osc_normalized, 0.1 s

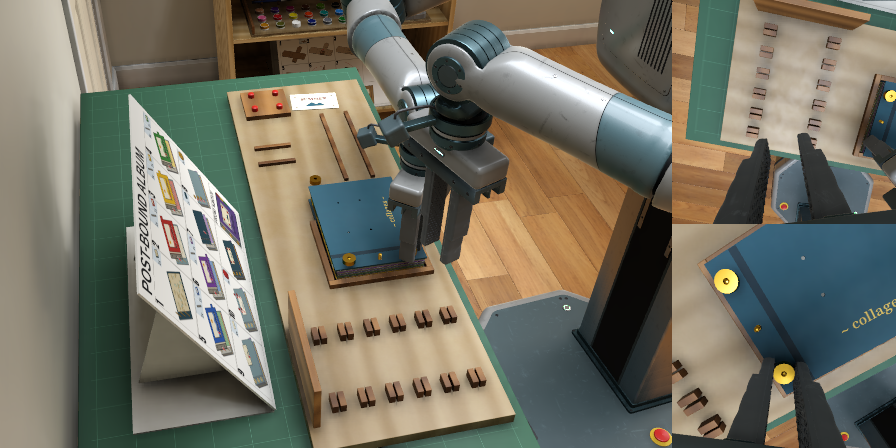R 533 94 63, 0 0 -100, -70 -72 0, 20. L 584 273 245, 0 0 -100, 25 -97 0, 29. Base. Camera 959 926 924, -25 -71 -66, -95 31 3

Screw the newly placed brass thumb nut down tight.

[0.000, 0.000, 0.000, 0.000, 0.000, 0.000, 1.00, 0.000, 0.000, 0.000, 0.000, 0.000, 0.000, 0.55, 0.000, 0.000, 0.000]
